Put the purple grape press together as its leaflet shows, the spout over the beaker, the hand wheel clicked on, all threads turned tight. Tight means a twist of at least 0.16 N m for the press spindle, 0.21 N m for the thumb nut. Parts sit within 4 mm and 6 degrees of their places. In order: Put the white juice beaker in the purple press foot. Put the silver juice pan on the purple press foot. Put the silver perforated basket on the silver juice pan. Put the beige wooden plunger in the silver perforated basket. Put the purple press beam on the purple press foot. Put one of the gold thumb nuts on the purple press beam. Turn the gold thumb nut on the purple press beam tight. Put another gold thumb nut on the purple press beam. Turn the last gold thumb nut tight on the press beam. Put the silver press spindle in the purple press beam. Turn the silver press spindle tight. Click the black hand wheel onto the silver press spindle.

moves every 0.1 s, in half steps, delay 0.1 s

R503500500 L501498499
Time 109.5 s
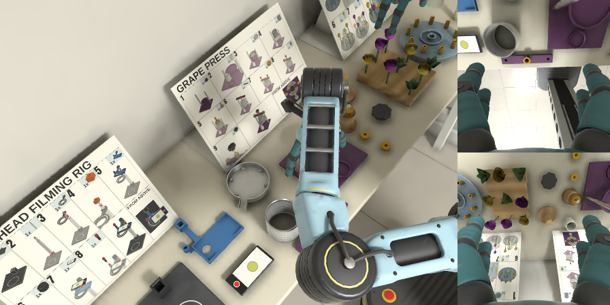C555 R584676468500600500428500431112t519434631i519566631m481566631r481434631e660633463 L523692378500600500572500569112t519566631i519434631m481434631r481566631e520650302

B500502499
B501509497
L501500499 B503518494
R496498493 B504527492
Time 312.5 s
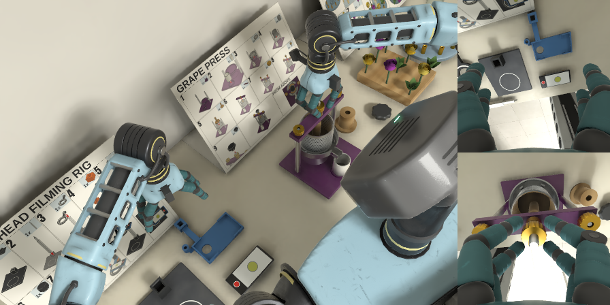C555 R530699420500600500569500572024t519480631i519520631m481520631r481480631e606646412 L445692354500600500586500552112t519566631i519434631m481434631r481566631e425650281

R501500499500354500500e500510503
R503500500500354500500
R501498499500354500500
R501498499500354500500
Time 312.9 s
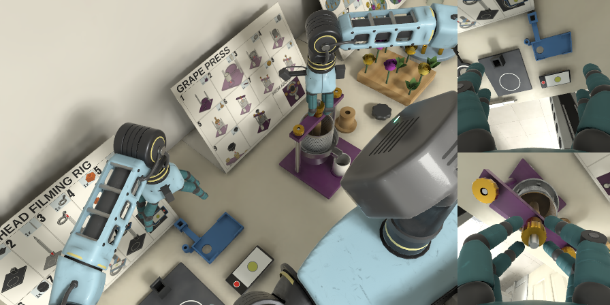C555 R530699420500600500491500600024t519480631i519520631m481520631r481480631e606648412 L445692354500600500586500552112t519566631i519434631m481434631r481566631e425650281

R501500499500354500500e497508503
R501500499500362500500
R501500499500400500500
hold
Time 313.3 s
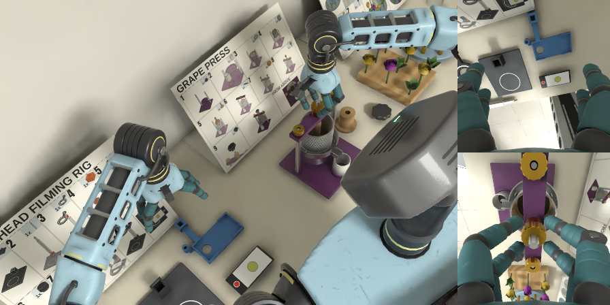C555 R529699420500600500420500560024t519480631i519520631m481520631r481480631e606650413 L445692354500600500586500552112t519566631i519434631m481434631r481566631e425650281

hold
hold
R503498497
hold
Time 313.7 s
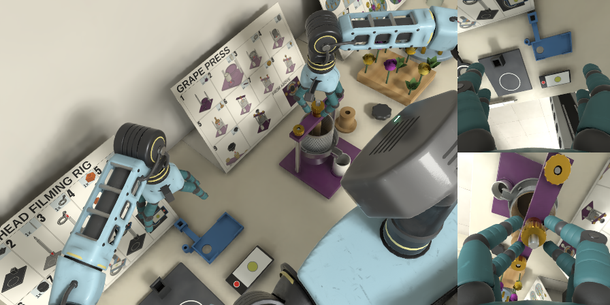C555 R530699420500600500408500540024t519480631i519520631m481520631r481480631e606651413 L445692354500600500586500552112t519566631i519434631m481434631r481566631e425650281

R503498497500498500500t500505500i500496500m500495500r500505500
hold
Rt500505500i500496500m500495500
Rt500505500i500496500m500495500r500505500
Rt500505500i500496500m500495500
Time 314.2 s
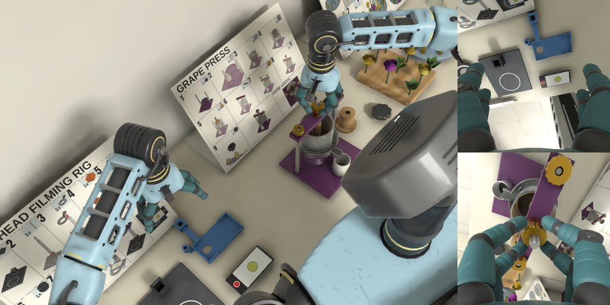C555 R530699419500600500408500539014t519486631i519516631m481516631r481484631e606651413 L445692354500600500586500552112t519566631i519434631m481434631r481566631e425650281

Rt500505500i500496500m500500499r500505500
R501498499500526500500t500500499i500496500m500501500r500499500
R501500499500570500500t500503499i500497499m500495498r500503499
R501500499500612500500t500508497i500490496m500486495r500511496e500488497
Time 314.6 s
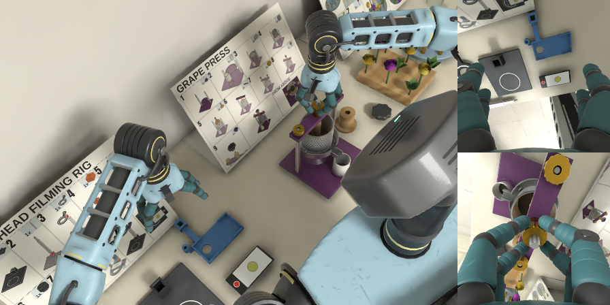C555 R530699419500600500411500546008t519488631i519513631m481516631r481487631e606651413 L445692354500600500586500552112t519566631i519434631m481434631r481566631e425650281

R503500500499634501500t500512495i500486494m500481492r500516493
R503500500500642500500t500511495i500484493m500481492r500517492
R503498500500646500500t500511495i500484492m500480491r500518491
R504498498500646500500t499511495i500483491m500479490r500519490
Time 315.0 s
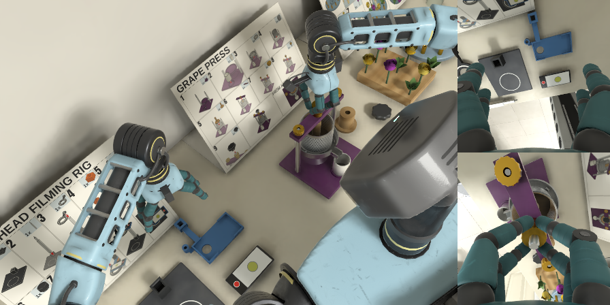C555 R529699420500600500467501594001t519493630i519510630m481512631r481489630e606649412 L445693354500600500586500552112t519566631i519434631m481434631r481566631e425650281

R504498498501648501500t499510495e501486496
R503498497501646501500
R503498497501646501500
R503498497500646500500
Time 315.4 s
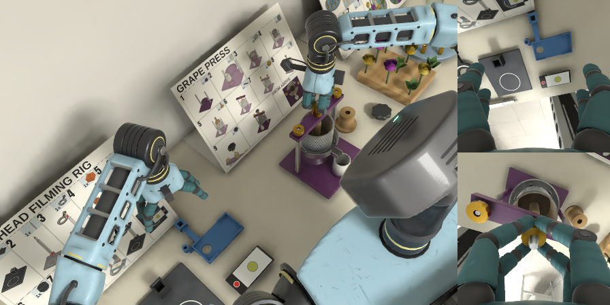C555 R529699420500600500549500587000t520494629i519509630m481511630r481489630e606647412 L445693354500600500586500552112t519566631i519434631m481434631r481566631e425650281

R503498497500646500500e498484496
R503498497500646500500
R503498497500646500500
R503498497500648500500
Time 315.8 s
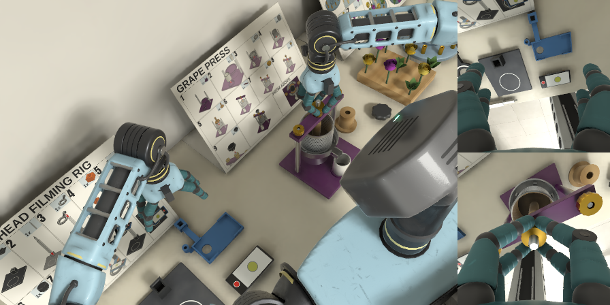C555 R529700420500600500599500511000t520494629i519509630m481511630r481489630e606645411 L445692354500600500586500552112t519566631i519434631m481434631r481566631e425650281

R503498497501648499500e496484496
R503498497501646499500
R503498497501646499500
R503498497500646500500
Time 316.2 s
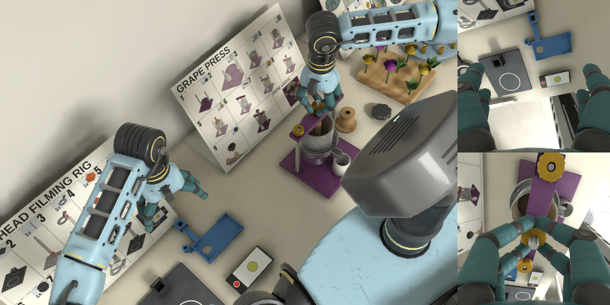C555 R530700420500600500580500440000t520494629i519509630m481511630r481489630e606643410 L445692354500600500586500552112t519566631i519434631m481434631r481566631e425650281

R503498497500646500500e494482495
R501498496500646500500
R500498497501646499500
R501498499500646500500
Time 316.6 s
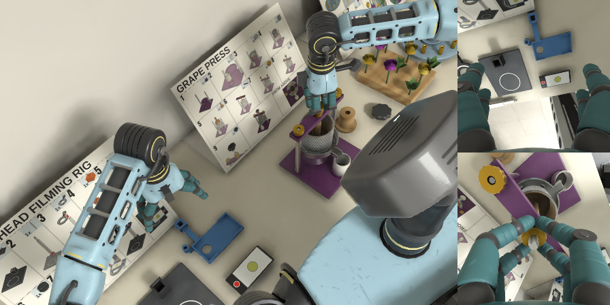C555 R530700420500600500508500400000t520494629i519509630m481511630r481489630e606640410 L445692354500600500586500552112t519566631i519434631m481434631r481566631e425650281

R501498499500646500500e493480493
R501498499500648500500
R501498499500648500500
R501498499500622500500
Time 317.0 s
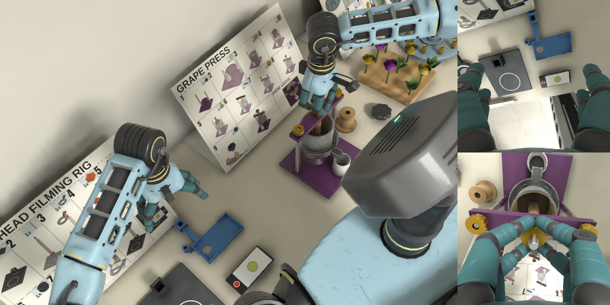C555 R530700420500600500431500428000t520494629i519509630m481511630r481489630e605637408 L445692354500600500586500552112t519566631i519434631m481434631r481566631e425650281

R501498499500576500500
hold
hold
hold
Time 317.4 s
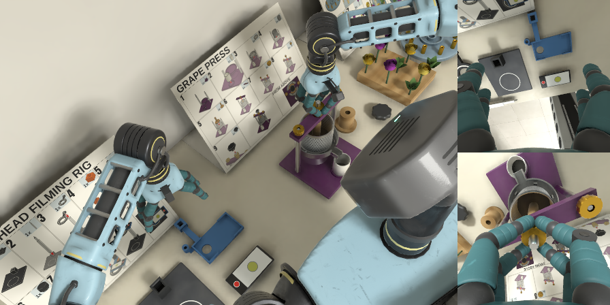C555 R530700420500600500407500464000t520494629i519509630m481511630r481489630e605636408 L445692354500600500586500552112t519566631i519434631m481434631r481566631e425650281

hold
Ri500485492m500481491r500518491
Rt499504498i500490495m500487494r500512494
Rt499494500i500502499m500499498r500500498
R501498499500492500500t499487501i500510501m500508500r500492500
R503498500500454500500t499487502i500511502m500509501r500491501
R504498498500408500500t499489502i500511502m500509501r500491501e499510504
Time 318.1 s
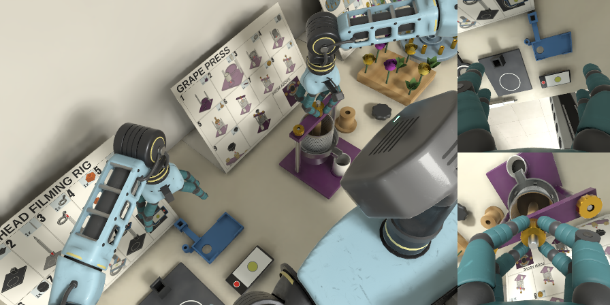C555 R529700420500600500408500462013t519485630i519514630m481515630r481485630e605636408 L445692354500600500586500552112t519566631i519434631m481434631r481566631e425650281

R503500497500374500500t500496501i500505501m500504501r500496501
R501500499500360500500t500499500i500501500m500501500
R501500499500356500500t500502500r500501500
R501500499500354500500e500514506
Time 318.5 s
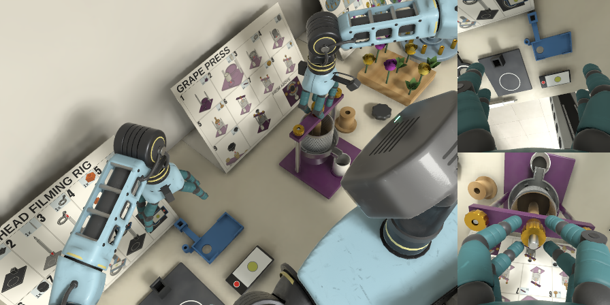C555 R530700420500600500454500411026t519479631i519521631m481521631r481479631e605638409 L445692354500600500586500552112t519566631i519434631m481434631r481566631e425650281

R501500499500354500500t500501500
R501498499500354500500
R501498499500354500500
R501498499500354500500
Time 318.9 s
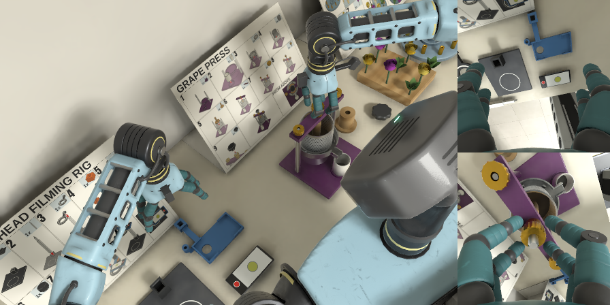C555 R530700420500600500536500407024t519480631i519521631m481520631r481480631e605641410 L445692354500600500586500552112t519566631i519434631m481434631r481566631e425650281

R503500497500354500500e502512504
R504500498501354501500
R501500499501354501500
R501498499500354500500
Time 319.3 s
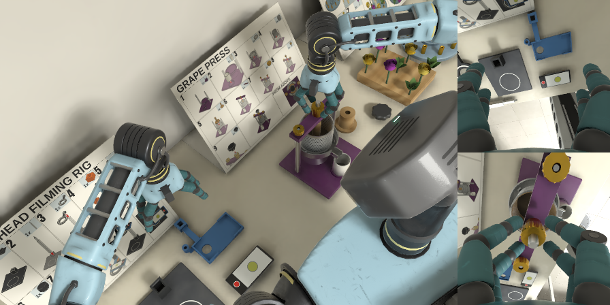C555 R530700420500600500594500465025t519480631i519521631m481520631r481480631e606643411 L445692354500600500586500552112t519566631i519434631m481434631r481566631e425650281

R501500499500354500500
R503500500500354500500e499514504
R501500499499354501500
R503498497500354500500
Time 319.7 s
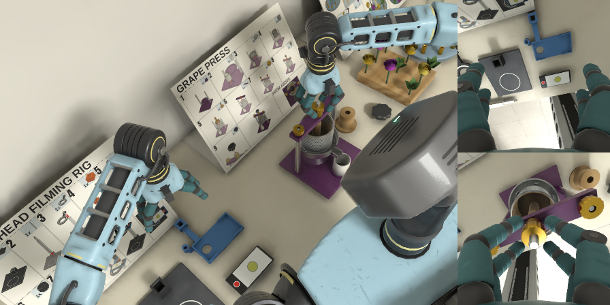C555 R530700420500600500588500548025t519480631i519521631m481520631r481480631e606646411 L445692354500600500586500552112t519566631i519434631m481434631r481566631e425650281

R501498499500354500500e500508503
R501500499500354500500
R501498499499354501500
R501500499499354501500
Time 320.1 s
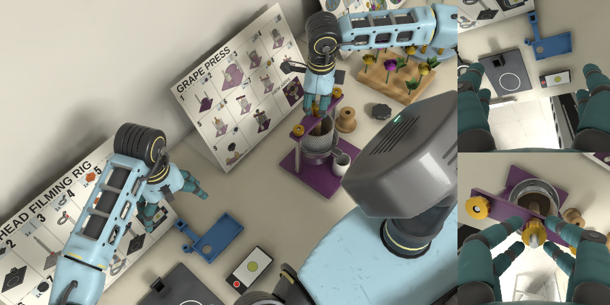C555 R529700420500600500522500597025t519480631i519521631m481520631r481480631e606648412 L445692354500600500586500552112t519566631i519434631m481434631r481566631e425650281

R503500500500354500500e497512503
R503500500500354500500
R501498499500354500500
R501498499500362500500e496504502
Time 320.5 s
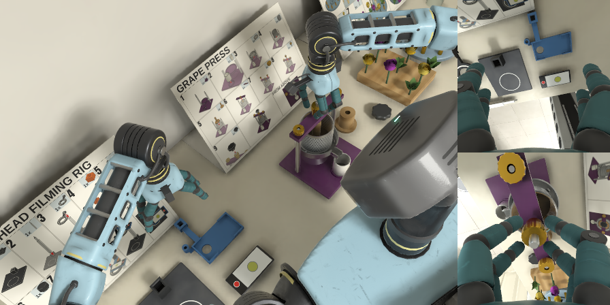C555 R530700420500600500442500581025t519480631i519521631m481520631r481480631e606650412 L445692354500600500586500552112t519566631i519434631m481434631r481566631e425650281

R501500499500402500500
R501500499500446500500
hold
hold
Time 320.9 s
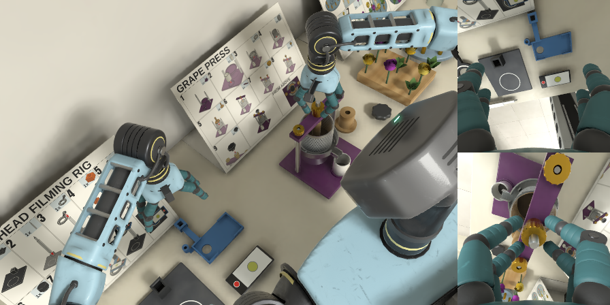C555 R530700420500600500408500540025t519480631i519521631m481520631r481480631e606650413 L445692354500600500586500552112t519566631i519434631m481434631r481566631e425650281

hold
hold
R503498497500500500500t500506500i500495500m500495500r500505500
hold
Rt500506500i500495500m500495500
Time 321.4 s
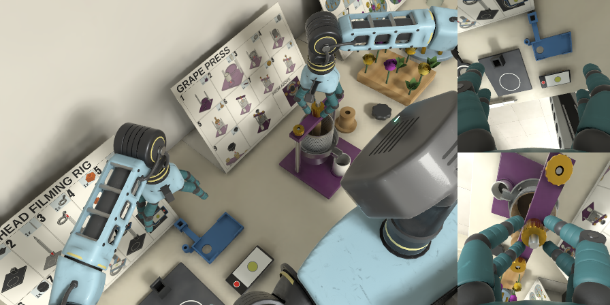C555 R530700420500600500408500539019t519483631i519518631m481518631r481482631e606650413 L445692354500600500586500552112t519566631i519434631m481434631r481566631e425650281

Rt500506500i500495500m500495500r500505500
Rt500506500i500495500m500495500
R501500499500506500500t500504500i500495500m500501500r500505500
R501500499500544500500t500502499i500498499m500498499r500501499
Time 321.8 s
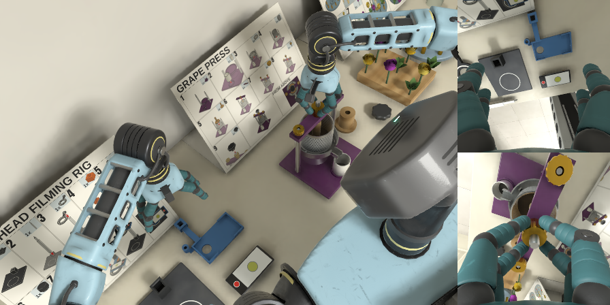C555 R530700419500600500408500539008t519489632i519514631m481515632r481486631e606650413 L445692354500600500586500552112t519566631i519434631m481434631r481566631e425650281

R501500499500590500500t500506497i500491496m500489496r500509496
R501500499500624500500t500511495i500484493m500481492r500515493
R501500499500638500500t500513493i500481491m500479490r500518491e499492499
R503498500500640500500t500513494i500482491m500480490r500518491
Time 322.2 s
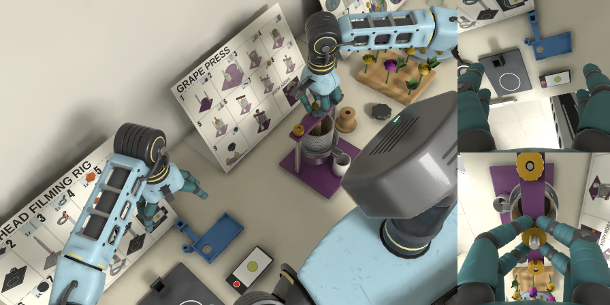C555 R529700419500600499438501579001t519492630i519510630m481512631r481489630e606650413 L445693354500600500586500552112t519566631i519434631m481434631r481566631e425650281

R504498498500642500500t499510495
R504498498501642501500e501484496
R503498497500644500500
R503498497500644500500
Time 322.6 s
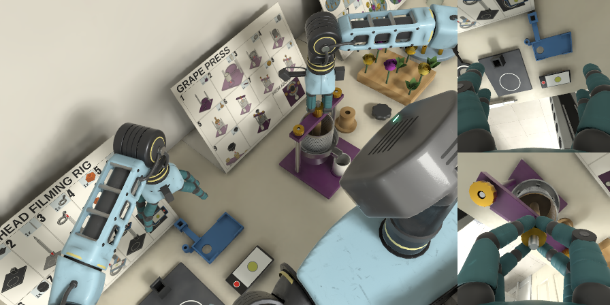C555 R529700420500600500516500599000t520495629i519509630m481511630r481489630e606649412 L445693354500600500586500552112t519566631i519434631m481434631r481566631e425650281

R503498497500642500500
R503498497501642499500
R503498497501642499500e498486496
R503498497500644500500
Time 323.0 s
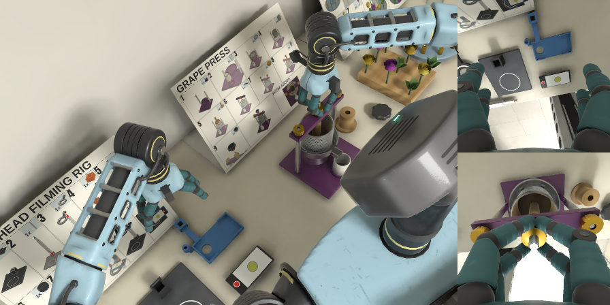C555 R529700420500600499583500555000t520495629i519509630m481511630r481489630e606647412 L445692354500600500586500552112t519566631i519434631m481434631r481566631e425650281

R503498497501644501500
R503498497500642500500
R503498497500642500500e496484496
R501498496501642499500
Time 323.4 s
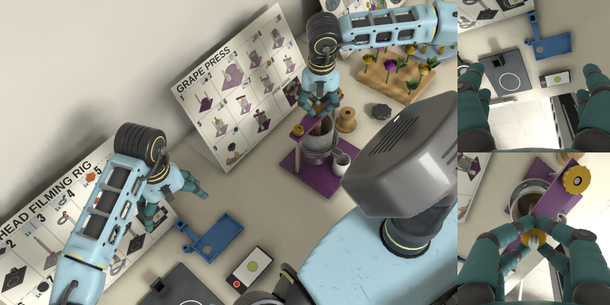C555 R530701420500600500597500476000t520495629i519509630m481511630r481489630e606645411 L445692354500600500586500552112t519566631i519434631m481434631r481566631e425650281

R501498496501644499500
R501498496500644500500
R501498496500636500500e496484496
R501498496500596500500
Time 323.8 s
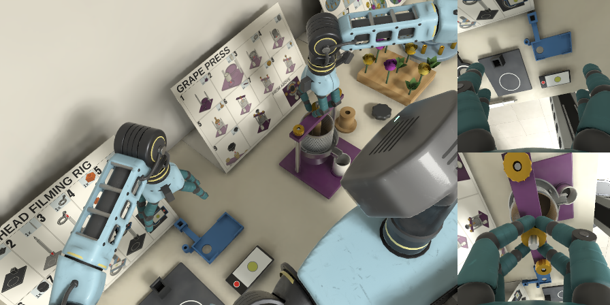C555 R530701420500600500548500412000t520495629i519509630m481511630r481489630e606642410 L446692354500600500586500552112t519566631i519434631m481434631r481566631e425650281

R500498497500552500500
hold
hold
hold
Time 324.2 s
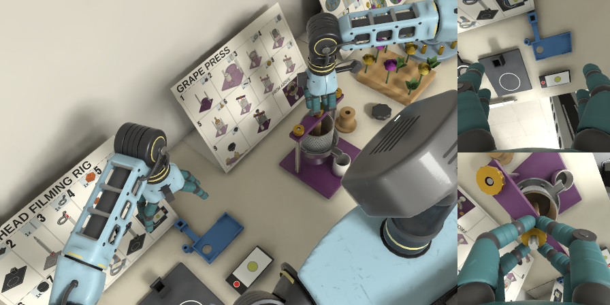C555 R530701420500600500517500401000t520495629i519509630m481511630r481489630e606641410 L446692354500600500586500552112t519566631i519434631m481434631r481566631e425650281

hold
Rt499507496i500486492m500484492r500516492
Rt499498499i500495497m500493497r500506497
Rt499489501i500507500m500505500r500495500
R501498499500494500500t499486502i500511501m500509501r500492501
R501498499500462500500t499487502i500511502m500509501r500491501
R501500499500424500500i500508501r500493501
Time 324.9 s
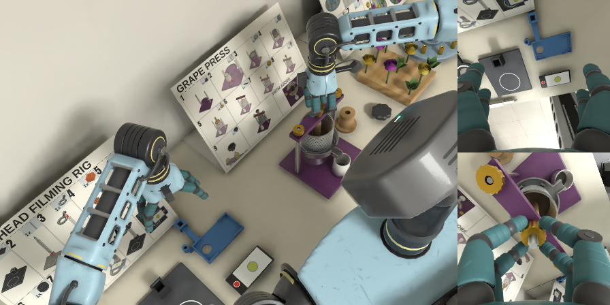C555 R530701420500600500519500402017t519483630i519516630m481517631r481484630e606641410 L445692354500600500586500552112t519566631i519434631m481434631r481566631e425650281

R501500499500396500500t500498501i500503501r500497501
R503500500500390500500t500501500m500501500
R503498500500420500500i500499500r500501500
R503498497500456500500
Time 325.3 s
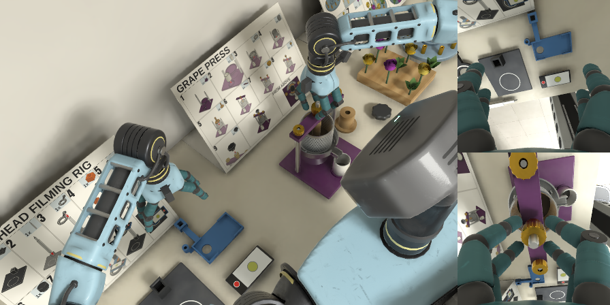C555 R530701420500600500568500427026t519479631i519521631m481521631r481479631e606643411 L445692354500600500586500552112t519566631i519434631m481434631r481566631e425650281

Rm500499500
hold
R501500499
Re497492497
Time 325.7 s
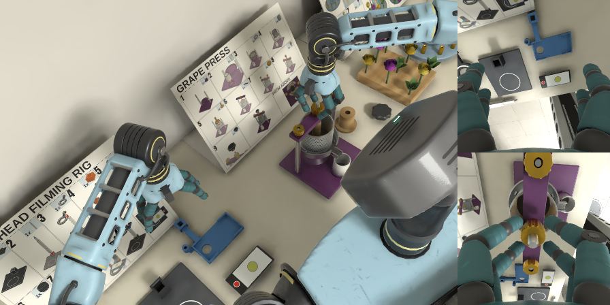C555 R530700419500600500577500436024t519480631i519520631m481520631r481480631e606644411 L445692354500600500586500552112t519566631i519434631m481434631r481566631e425650281

hold
hold
hold
hold
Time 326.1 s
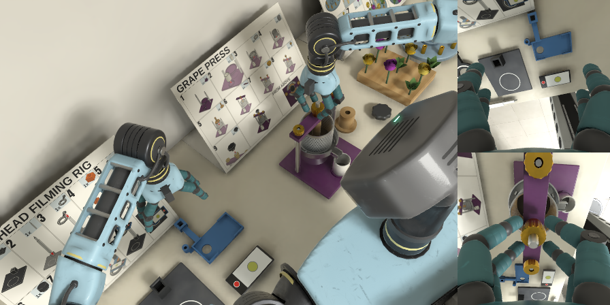C555 R529701419500600500576500436024t519480631i519520631m481520631r481480631e606643410 L445692354500600500586500552112t519566631i519434631m481434631r481566631e425650281

R503498500503498500500t500504500i500495500m500495500r500505500
hold
Rt500504500i500495500m500495500r500505500
R501498499500500500500t500504500i500495500m500495500r500505500
Rt500504500i500495500m500495500r500505500
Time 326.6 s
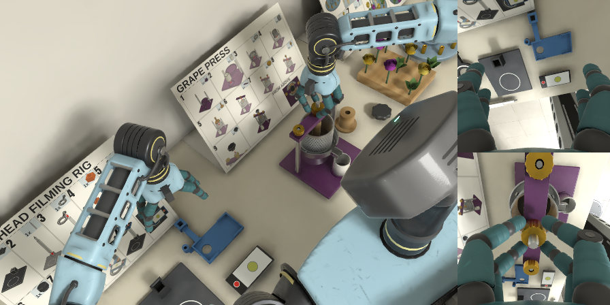C555 R530700420500600501577500436016t519484631i519516631m481515631r481484631e606642410 L445692354500600500586500552112t519566631i519434631m481434631r481566631e425650281

Rt500504500i500495500m500495500r500505500
Rt500502500i500499500m500501500r500500499
R503500500500498500500t500510496i500483492m500483492r500517492
Rt500520489i500468480m500468480r500533480
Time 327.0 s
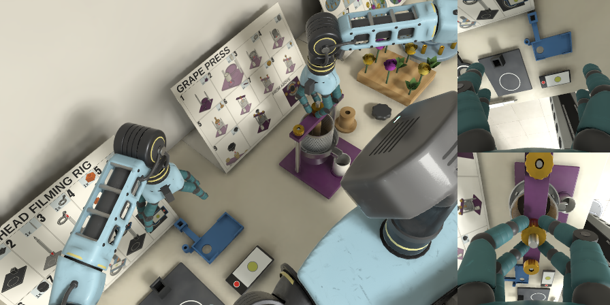C555 R530700420500600500577500436009t519487631i519513632m481513631r481487631e606642410 L445692354500600500586500552112t519566631i519434631m481434631r481566631e425650281

R503498500500500500500t500521488i500466478m500466478r500534478
R501498499t499517490i500471481m500469480r500532480
Rt498516490i500469477m500467476r500535475
Rt498518488i500466473m500464472r500538471
Rt498519487i500464471m500463470r500539469
Rr500539470
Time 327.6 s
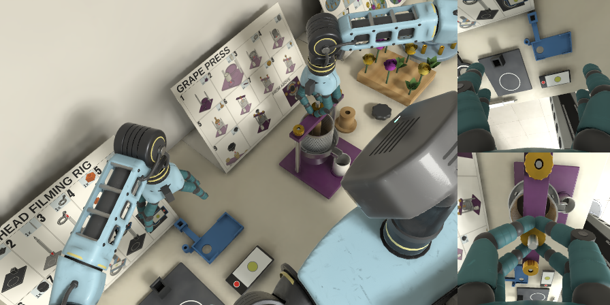C555 R530701420500600500577500436000t520495627i519507629m481508630r481490630e606643410 L445692354500600500586500552112t519566631i519434631m481434631r481566631e425650281

Rr500538470
R500496500503518500500
R500496500503550500500
R500496500500568500500
